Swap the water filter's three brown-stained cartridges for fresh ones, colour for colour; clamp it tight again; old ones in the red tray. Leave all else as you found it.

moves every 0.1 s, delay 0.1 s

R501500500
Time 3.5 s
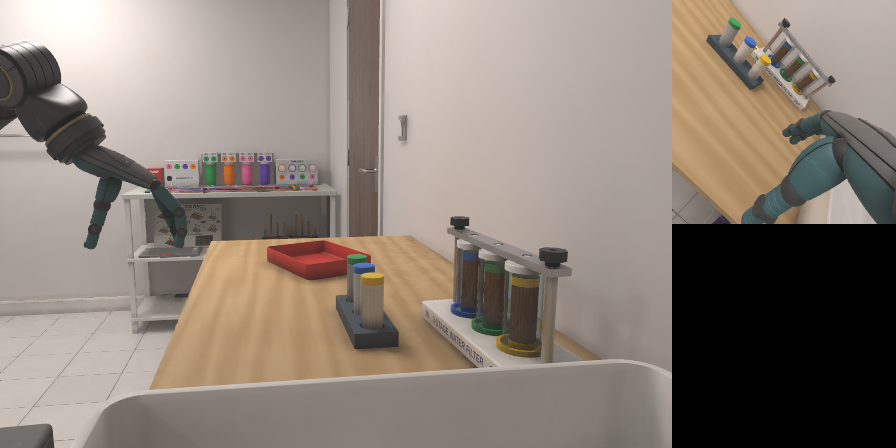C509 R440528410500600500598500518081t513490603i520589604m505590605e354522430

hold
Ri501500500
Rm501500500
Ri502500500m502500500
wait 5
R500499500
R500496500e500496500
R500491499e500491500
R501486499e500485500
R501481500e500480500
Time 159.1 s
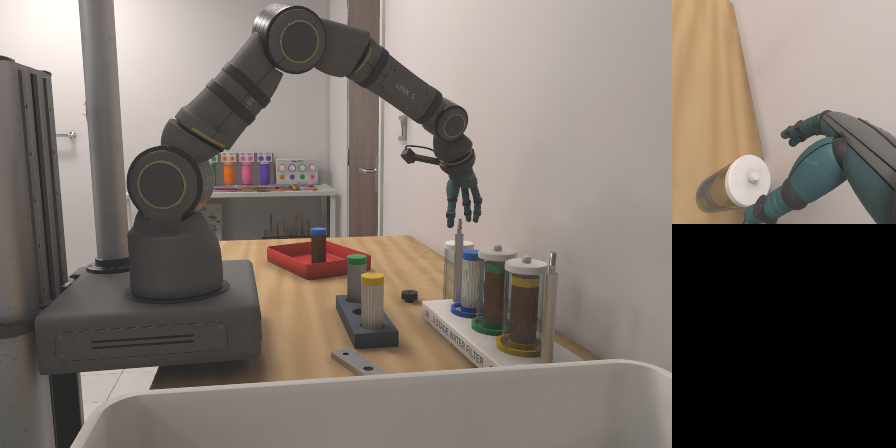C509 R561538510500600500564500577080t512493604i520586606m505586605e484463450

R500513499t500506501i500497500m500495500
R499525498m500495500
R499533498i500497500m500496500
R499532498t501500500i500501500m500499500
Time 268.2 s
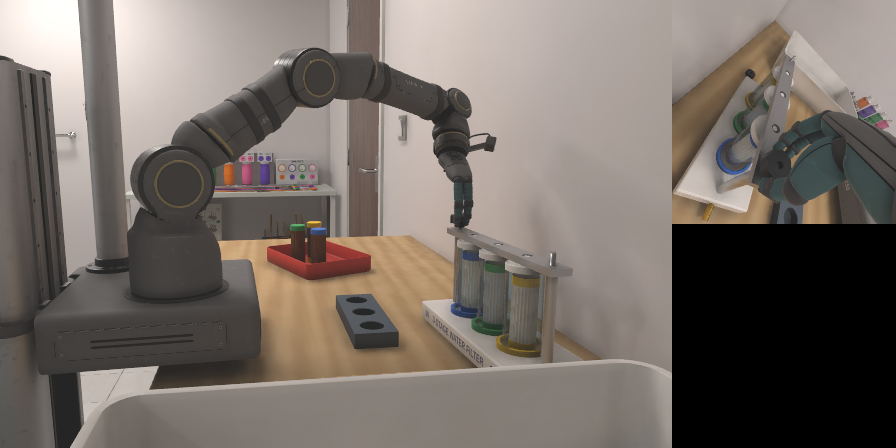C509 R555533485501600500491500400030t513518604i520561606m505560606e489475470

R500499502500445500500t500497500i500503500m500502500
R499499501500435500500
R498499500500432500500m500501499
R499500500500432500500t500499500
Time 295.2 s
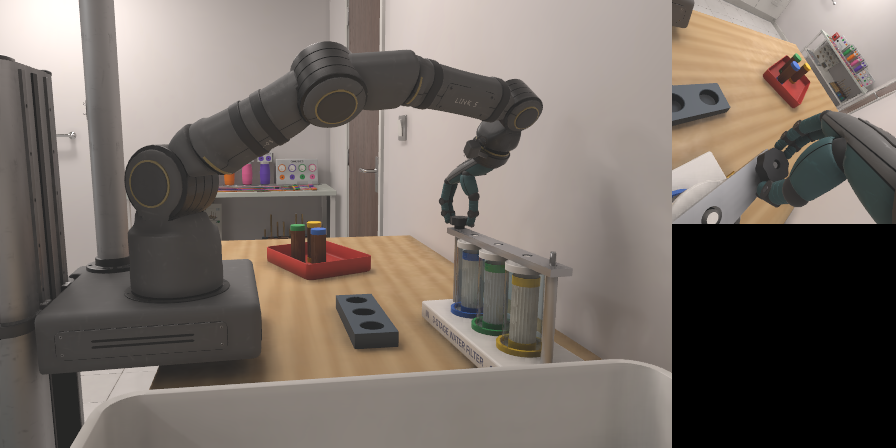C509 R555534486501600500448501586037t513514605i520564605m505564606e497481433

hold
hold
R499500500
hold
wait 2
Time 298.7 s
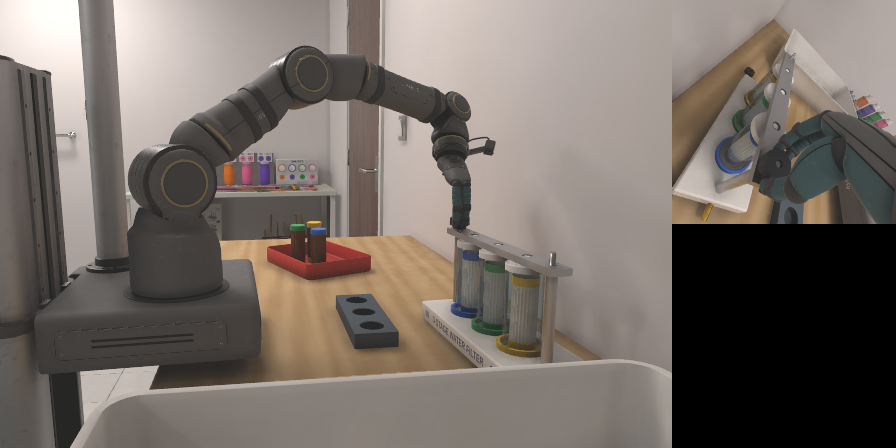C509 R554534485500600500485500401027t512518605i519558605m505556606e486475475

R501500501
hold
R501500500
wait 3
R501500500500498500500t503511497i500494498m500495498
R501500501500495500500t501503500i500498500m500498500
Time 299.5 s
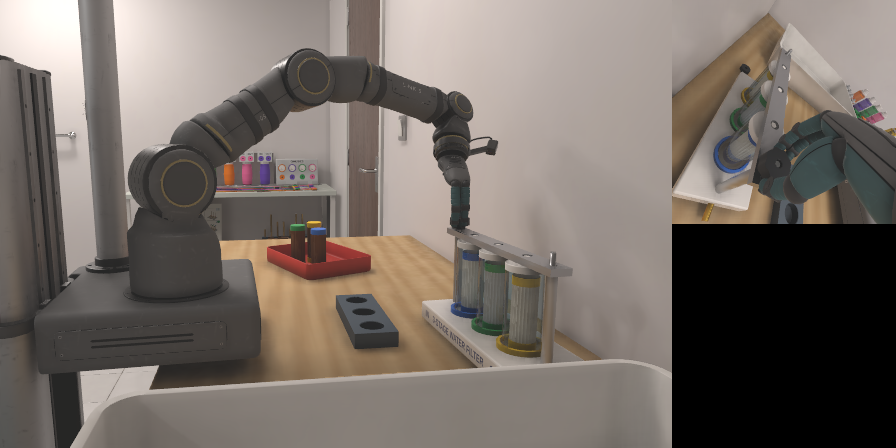C509 R554534485500600500483500401027t512518605i519558605m505556606e487476475

R502500501500487501500t500499500i500501500m500501500
R502500501500477501500t500499500i500501500m500501500
R502500500500461500500t500498500i500502500m500502500
R502499500500448500500t500498500i500502500m500502500
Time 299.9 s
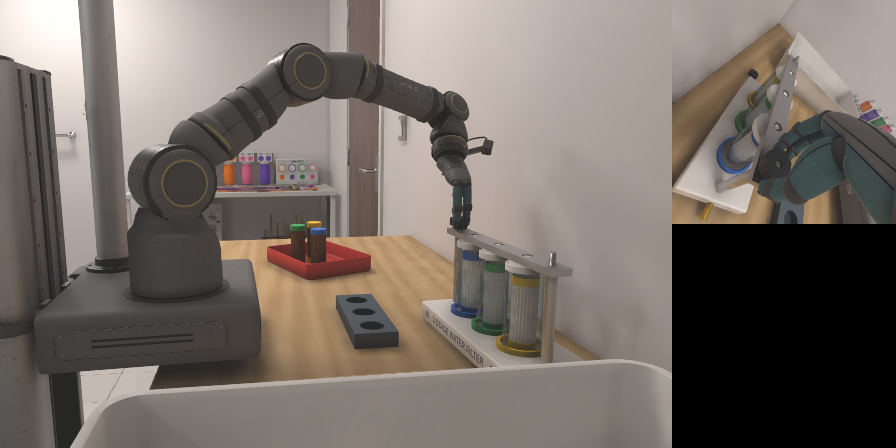C509 R554534485500600500495500400030t512516605i520560606m505558606e485473474

R501499500500440500500t500496500i500505500m500507500
R501499500500438500500t500498500i500503500m501507499
R501499499500437500500m501504499
R501500500500437500500t501501500
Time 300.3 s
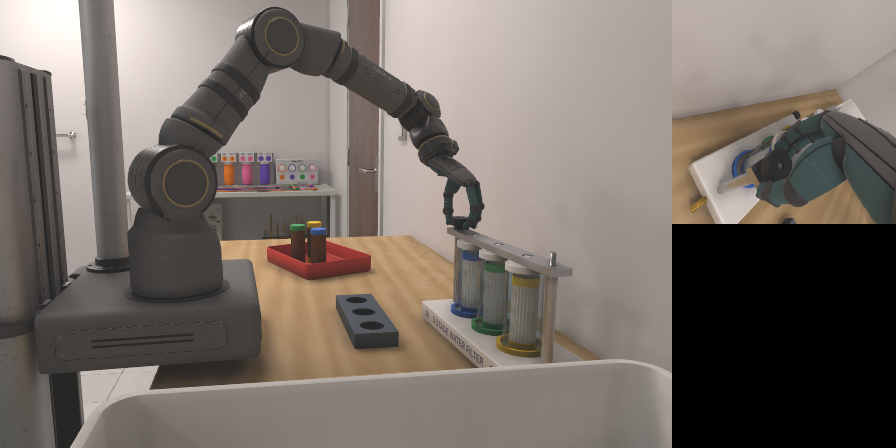C509 R555534484500600500558500418038t512513605i520564606m505564606e473460467

R500500500500437500500m500499500
R500500501501438500500
R501499500501443500500
R502499500501448500500
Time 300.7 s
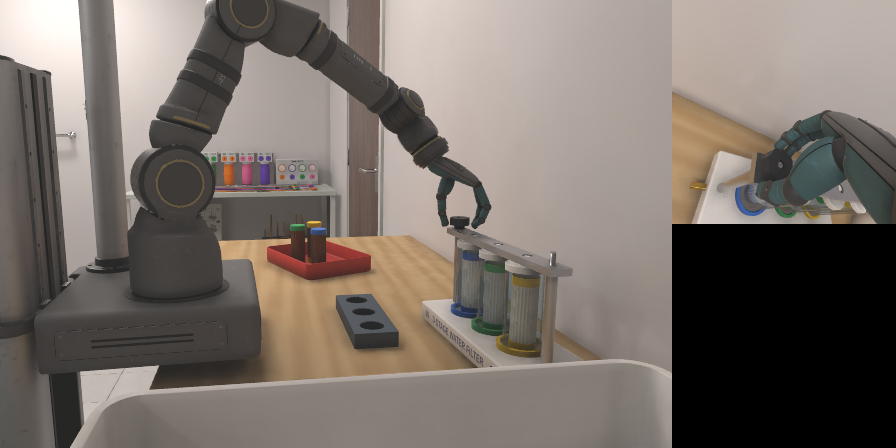C509 R554534485499600499598501481038t513514605i520564606m505565605e465453457

R502499500501452499500
R503500500501452500500
R503499500501451500500
R502498501502447500500e531519452
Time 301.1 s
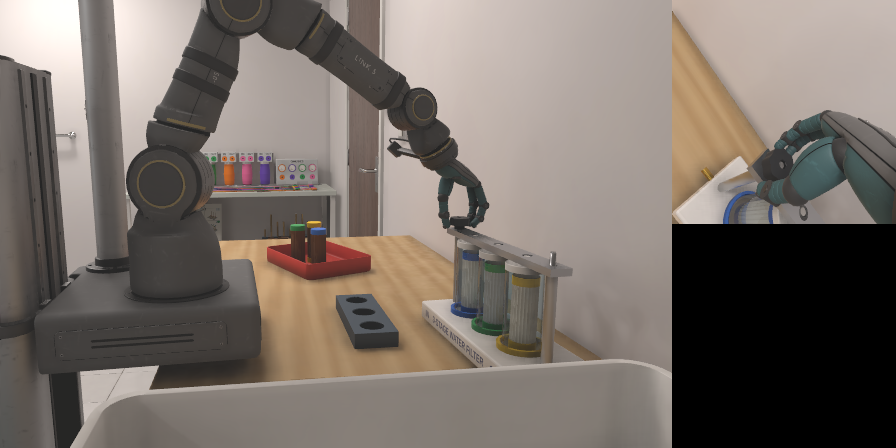C509 R554535485499600498591501541037t513514605i520564606m505564605e466453447

R501497502503442500500
R501497502503439501500
R501497501502437501500
R500499500501437501500
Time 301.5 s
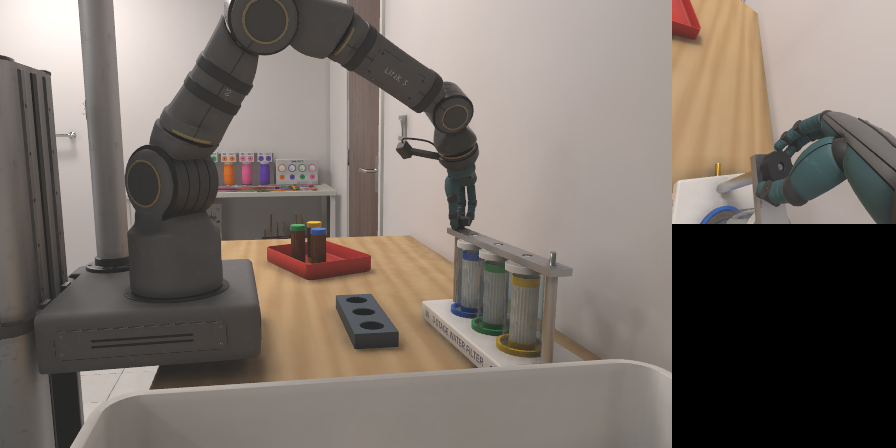C509 R554534485500600499545501589038t513514605i520564606m505564605e478461431

R500500500501438501500t499501499
R500501499501454501500
Rt499502499
R499500499500492501500
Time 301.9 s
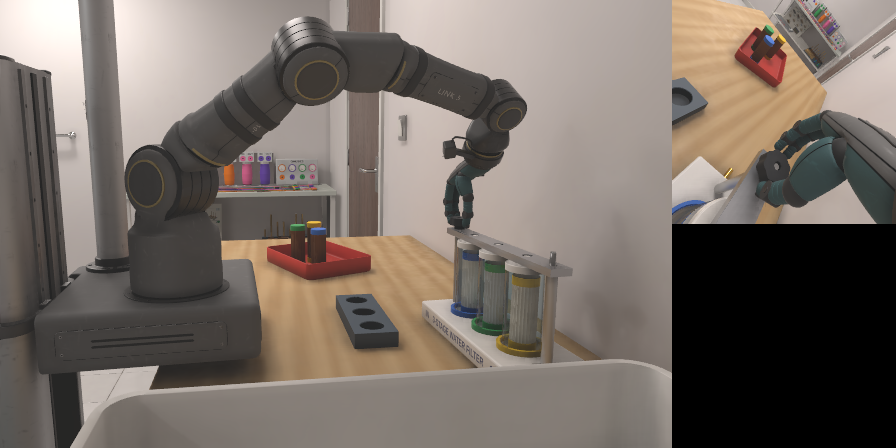C509 R555534486501600500476500597038t513514604i520564606m505564605e493476430

hold
hold
Rt500500501
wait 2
R500499501
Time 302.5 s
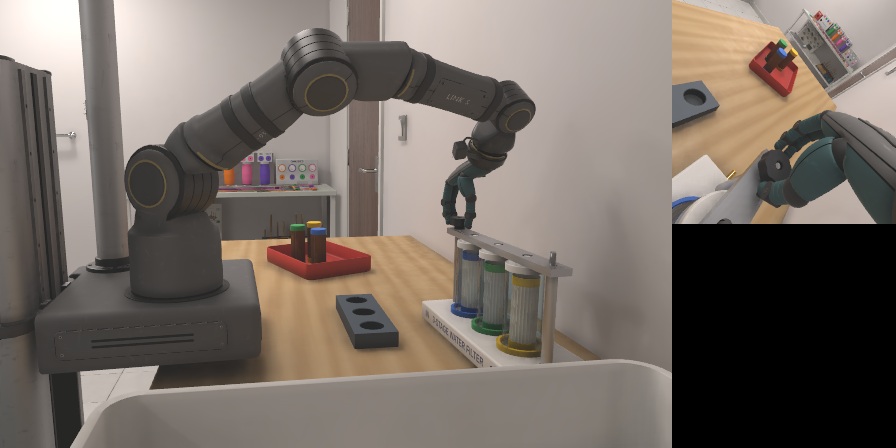C509 R554534485500600500469500595038t512514605i520564606m505564605e494477431

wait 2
Rt501502500
Rt501502499
hold
Ri500495500m500496500
R499500500500501500500t500501500i500494500m500495500
R499500500500502500500t500501500i500494500m500495500
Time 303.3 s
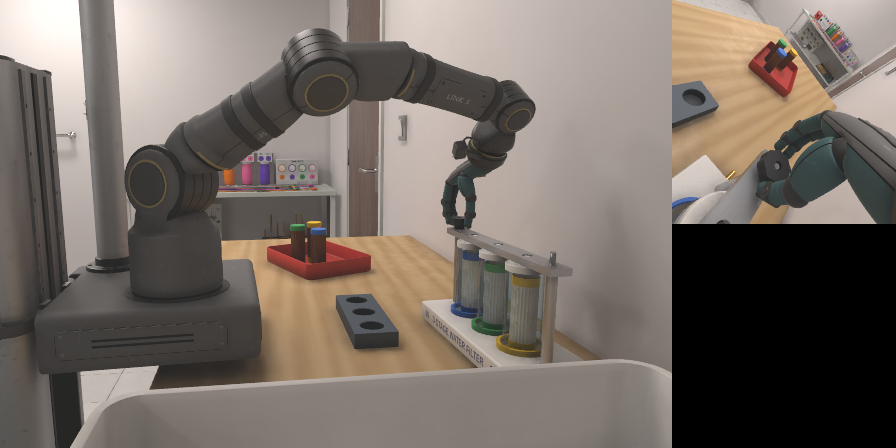C509 R554534486500600500469500595037t513514604i520563606m505563605e494478431

R499499500500504500500t500501500i500494500m500495500
R500499500500508500500t500501500m500495500
R500499500500515500500t501505499i500498499m500499499
R500500499500523500500t502515498i499495498m500497498
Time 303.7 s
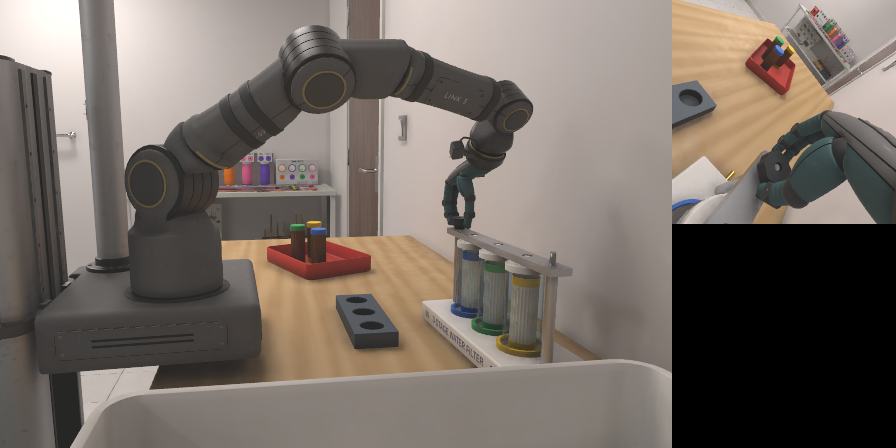C509 R554534486500600500473500596031t512513604i520556606m505557605e493476430

R500499499500533500500t503523495i499491497m500493497
R500499500500539500500t503524494i499490497
R499499500500537500500t504524494i498487496m499491497
R499499501500532500500m499490497
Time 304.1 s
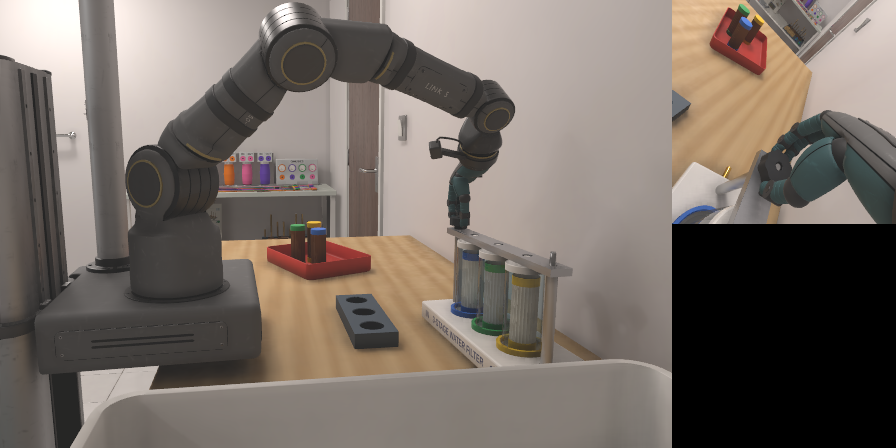C509 R555534485500600499508501600027t511516604i520556605m506556604e486469428

R499499501500529500500
R499499501500528500500
R499499500500528499500
R499499500500527499500
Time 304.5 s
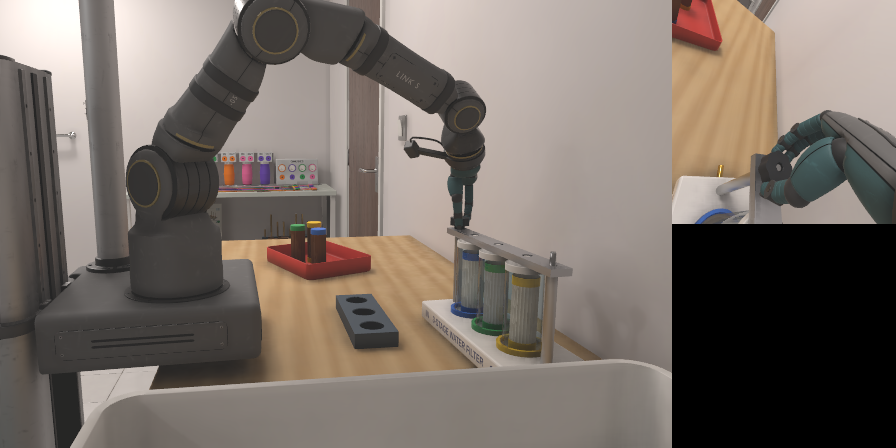C509 R555534485500600500544501590026t510516604i520555605m505555605e478461431

R499499500500527500500t507524493
R499500500500527500500
R499500500500528500500
R499500501500528500500
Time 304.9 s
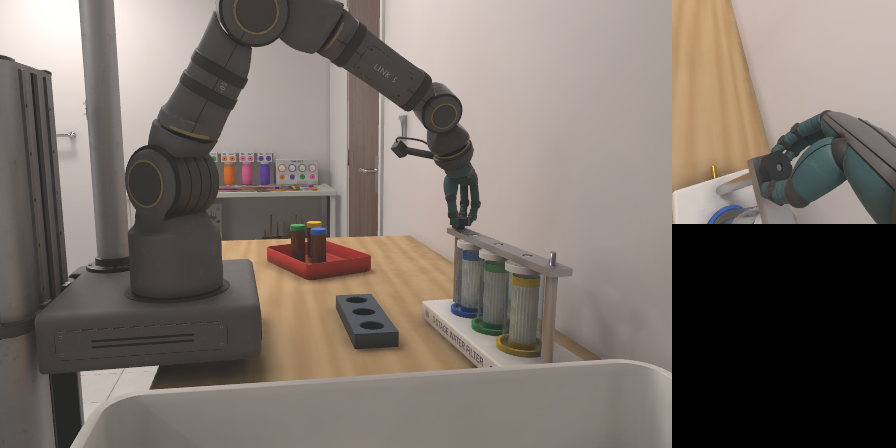C509 R555534485500600500571500570026t510517604i520555605m505555605e472456437

R498500501500527500500
R498500501500527500500
R498500501500527500500t508523494m500490496
R498499501500525501500
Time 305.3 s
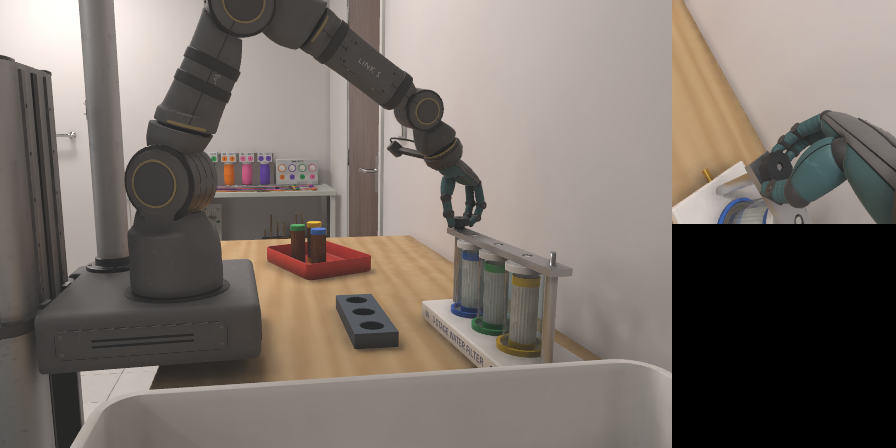C509 R555534485500600500590500543026t510517604i520556605m505556605e467453446

R498499501500520500500
R498499502499514500500
R498499502499511500500
R499500502499510501500t509522494m500488495
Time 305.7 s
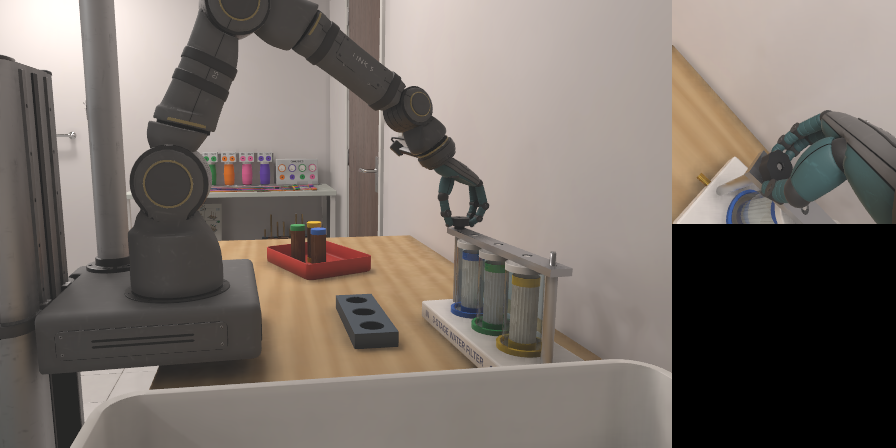C509 R555534485500600500598500518026t510518604i520556605m505557605e464452452

R499500501500509501500
R498499502500509500500
R498499502500509500500
R498499502499509500500t511522494i498486496
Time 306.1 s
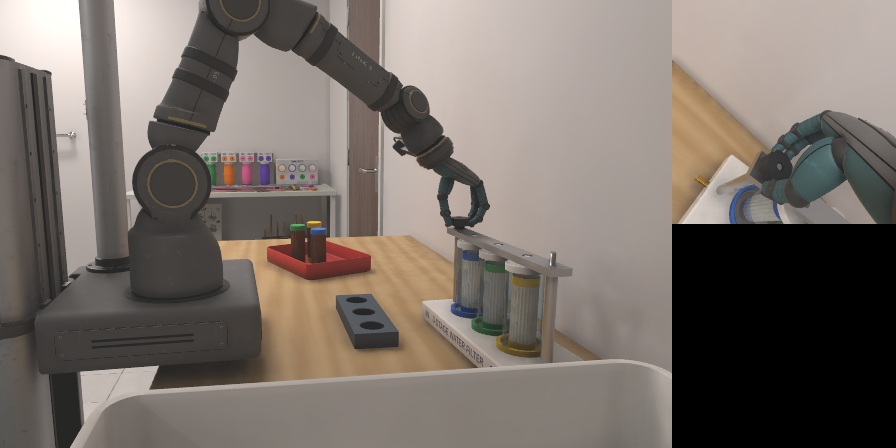C509 R555534485500600500600500508026t509518604i520556605m505557605e464452453

R499499502499509500500
R499499502499510500500
R499499502500510500500
R498499502500510500500
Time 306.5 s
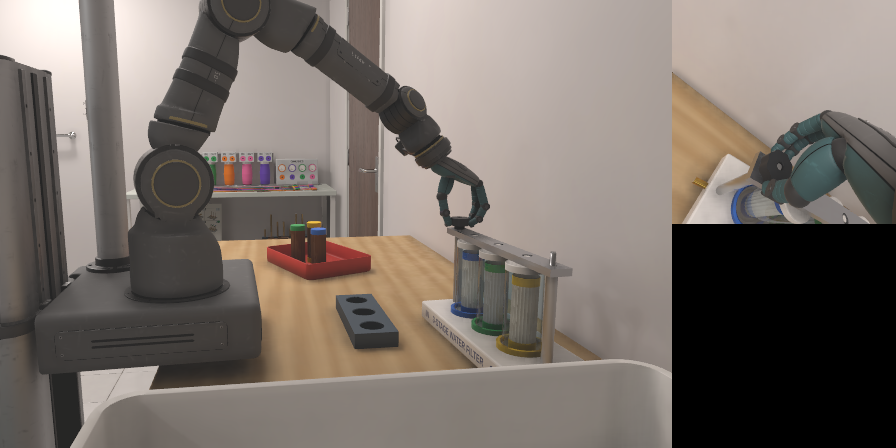C509 R555534485500600500600500497026t509518604i521556606m506557605e464452455

R498499502500509500500
R500499500500500500500t512522494
hold
hold
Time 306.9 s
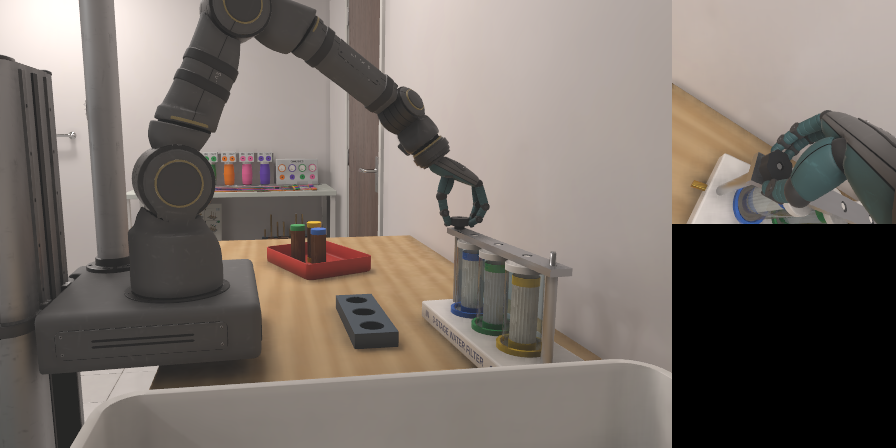C509 R555534485501600500599499489026t510518604i521556606m506557605e464452456

Rt512523493
hold
R500500500500500500500
hold
hold
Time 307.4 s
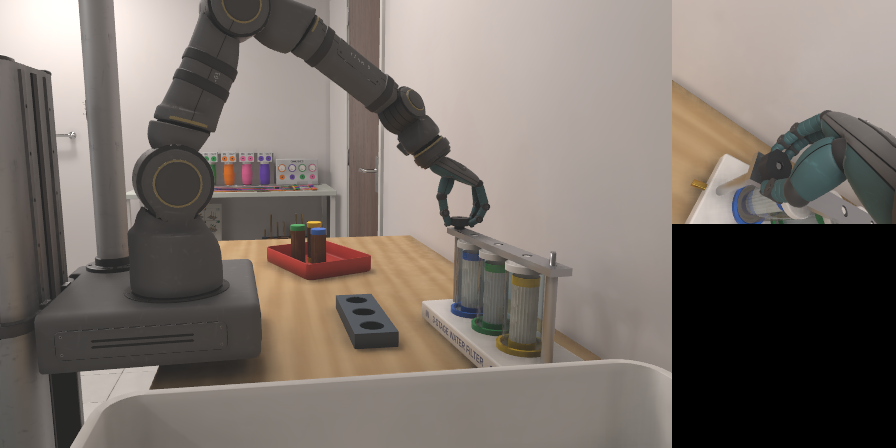C509 R555534485501600501600499492026t511517604i521556606m506556605e464452455

hold
Rt513523493i497485495
R500499500500499500500t507513498i498492498m499493498
R500499501499497500500t500501500i500499500m500499500
R500499501499496500500t500499500i500501500m500501500
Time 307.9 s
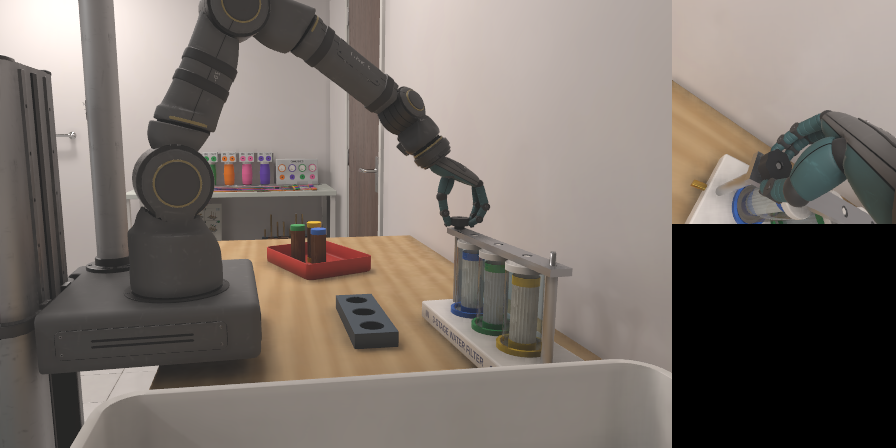C509 R555534484501600501600499493027t511517604i521556606m506556605e464452455

Rt500499500i500502500m500502500
R500497500t501499500i500502500m500502500
R500491500t501498500i500502500m500502500
R501482498500499501500t501494500i500509500m500508500
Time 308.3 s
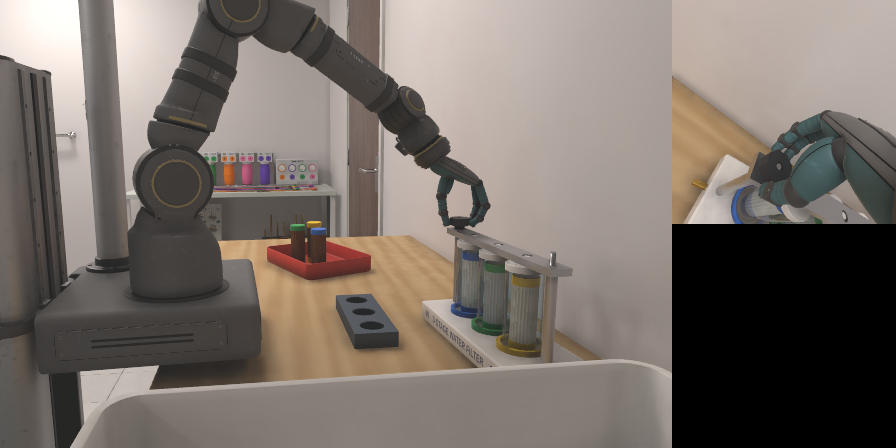C509 R555534485501600500600499496031t511515604i521559606m505559605e464452455

R503473492t501489500i499514499m500513500
R507472481500497500500i499513499m500512500
R512478466500495500500t501495500
R517488452500494500500
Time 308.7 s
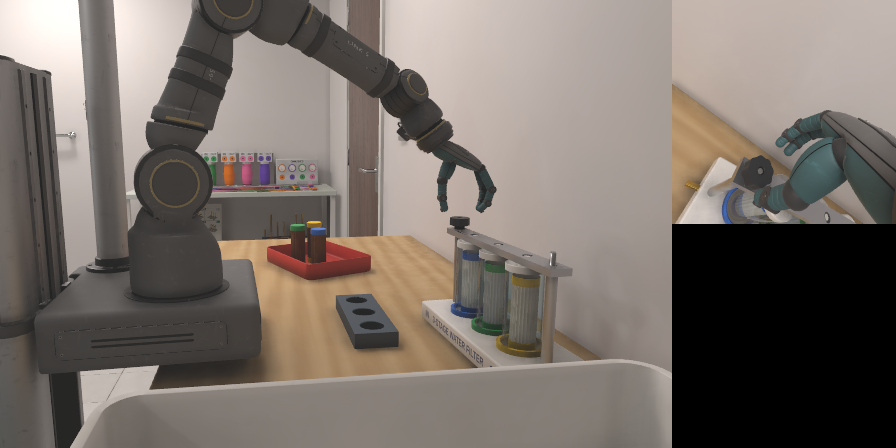C509 R556526483500600500600500498052t512506604i520571605m506571605e461451453

R521494442500493500500
R523497438500492500500m500501500
R523499436500491500500
R524499436500491500500
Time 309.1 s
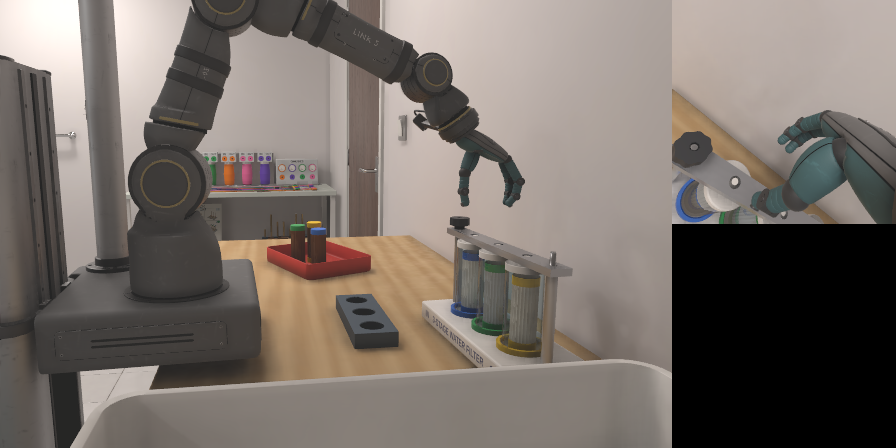C509 R562523465500600501600500506057t512505604i520574605m506574605e462451448

R523499436499491500500
R523498436499491500500
R523498436499491500500
R523499437500491500500
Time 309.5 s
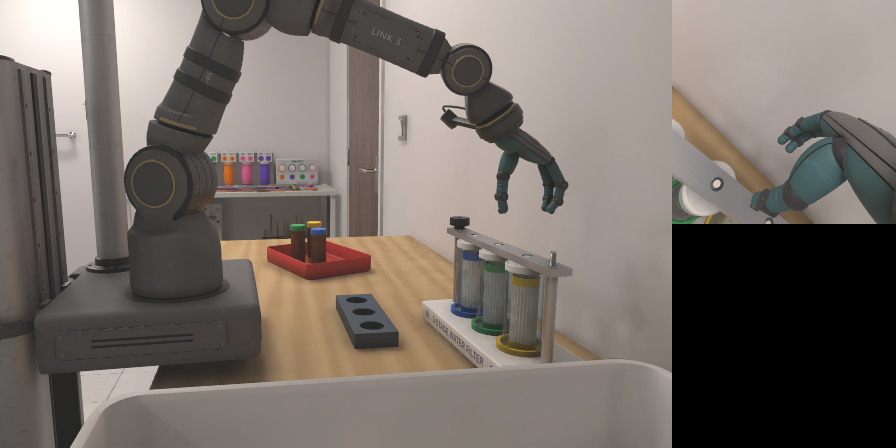C509 R570522442500600500599500516057t512505604i520574605m506574605e469454440

R523500437500491500500
R522505438500492500500
R522514440500492499500
R519528448500493499500
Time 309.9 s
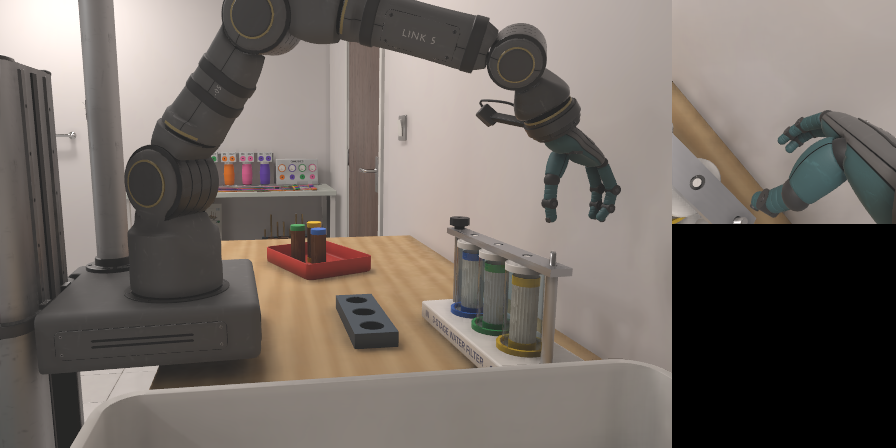C509 R578522420499600500596501527057t512505604i520574605m506574605e479462429

R515543460499495499500
R509555474499497500500
R505562487
R502564495
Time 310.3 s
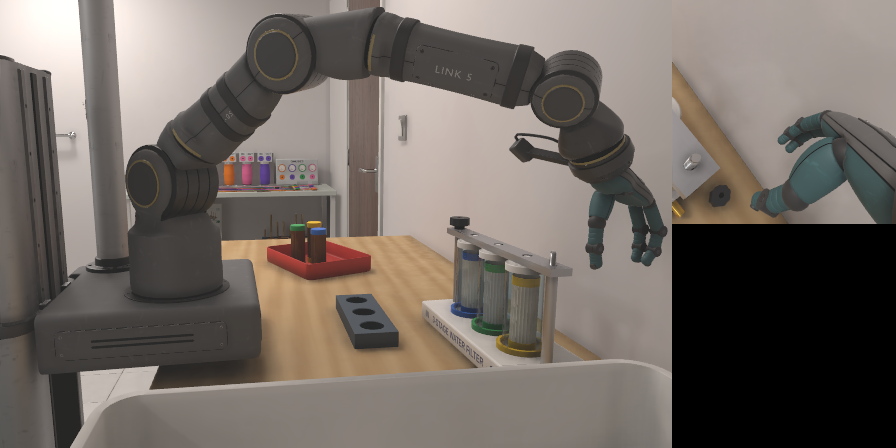C509 R583535404500600500594500534057t512505604i520574605m506574605e487474419

R500561499
R500551500
R499537500
R500523500
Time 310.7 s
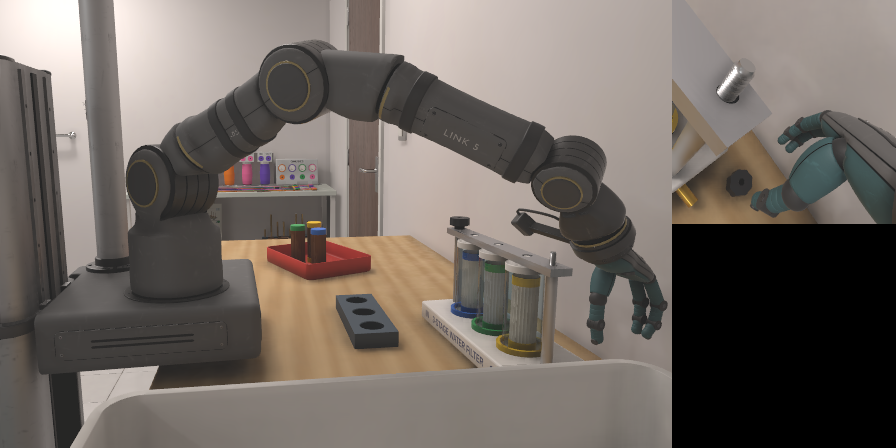C509 R583557403499600500594501534057t512505604i520574605m506574605e491482415

R500511500
hold
hold
hold
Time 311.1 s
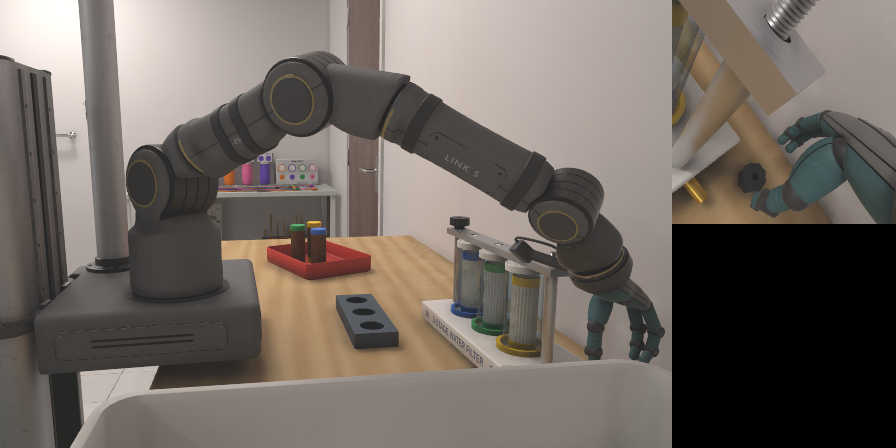C509 R583563403500600500594501534057t512505604i520574605m506574605e492485414

R500504500t500505500i500494500m500495500
R500511500
R501522500t500505500i500494500m500495500
R501529500501500500500t500501500i500499500m500499500
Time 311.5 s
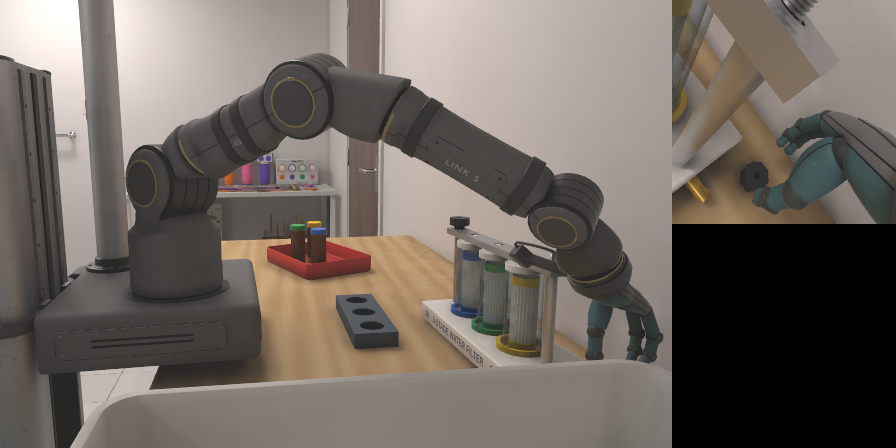C509 R583565403500600499594500534049t513508604i520569605m506570605e492486414

R501528500t500506500i500497500m500497500
R501521500t500502500i500499500
R501512500500500499500t500505500i500497500m500497500
Rt500499500i500500501m500499500
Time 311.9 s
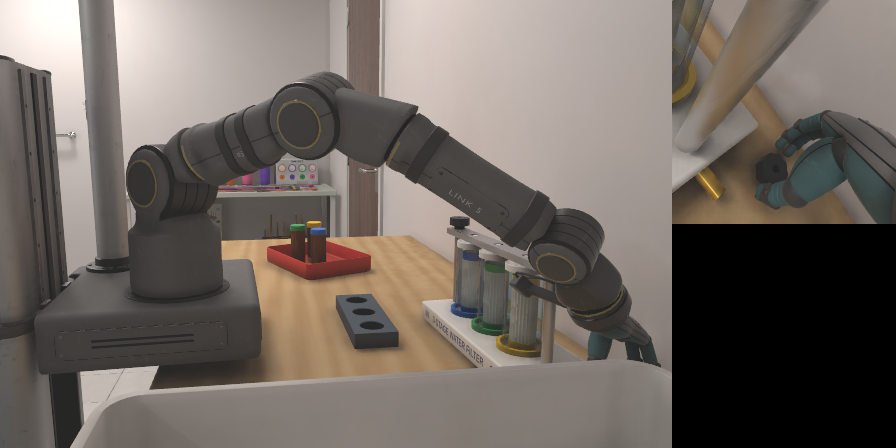C509 R584574403500600500594500534042t513512605i520567605m506567605e494492413

Rt500499500i500500501
Rt500499500i500501500
R500499500
Rt500503500i500496500m500497500
Rt500508500i500490500m500491500
Rt500506500i500493500m500494500
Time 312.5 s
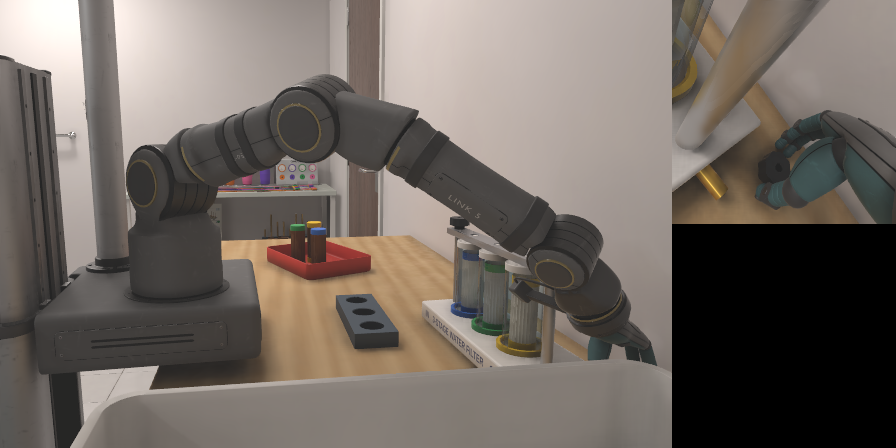C509 R584575403500600500594500534041t513513605i520566606m506566605e494492412

Rt500506499i500498499m500497499
Rt501511498i499496499m500496499
Rt501517496i499493498m500493497
hold
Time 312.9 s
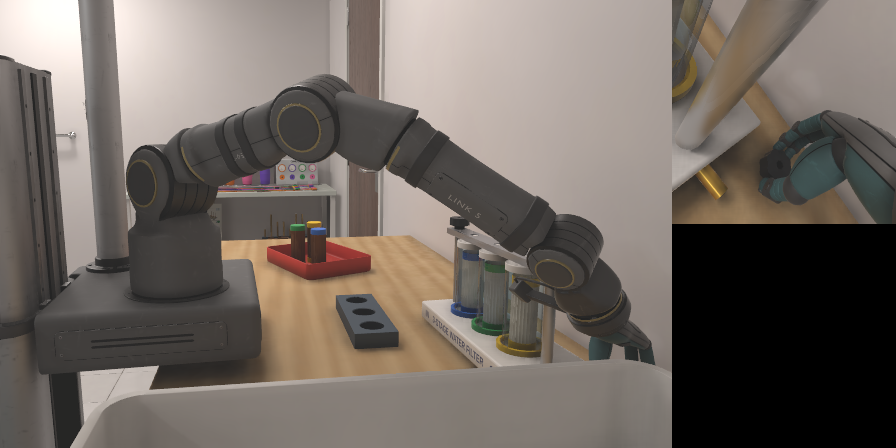C509 R584575403500600500594500534029t513519604i520560605m506560605e494492412

Ri499491498m499491497
R500499500
R500494500t501515496
R500486500m500492498
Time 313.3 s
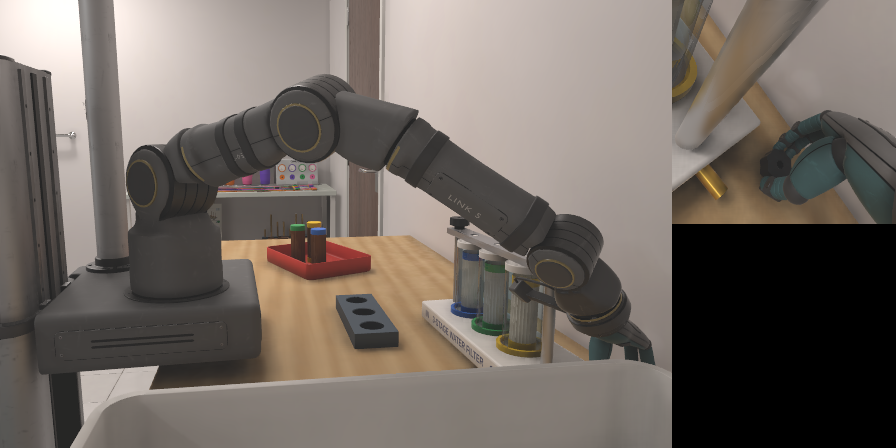C509 R584575403500600500594500534027t513519604i520559605m505559605e494492412

R500472500
R500459500
R500447500
R499440500
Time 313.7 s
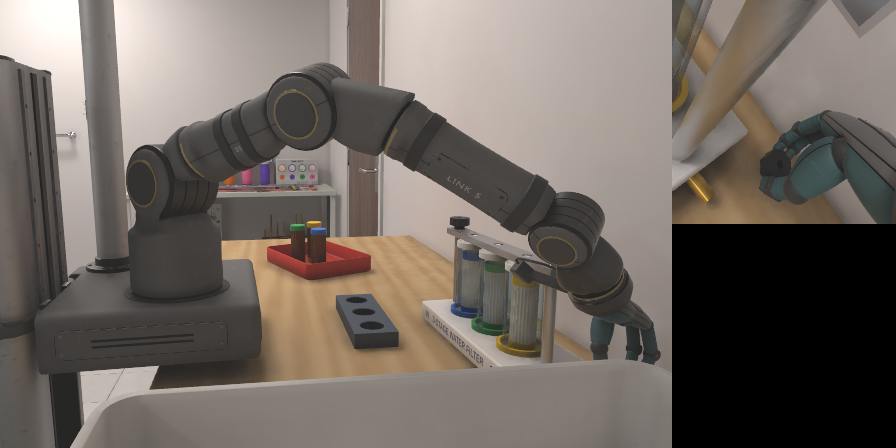C509 R584567403501600500594499534027t513519604i520559605m505559605e493488413

R498437501
R497436503
R490439509
R482443515
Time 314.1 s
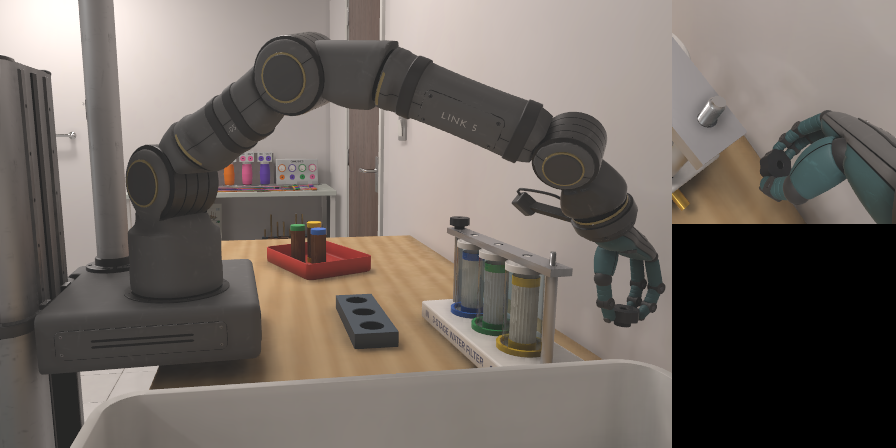C509 R584546403501600500594499534027t513519604i520559605m505559605e489478417

R472451524
R467460528
R469473527500499501500
R475483523
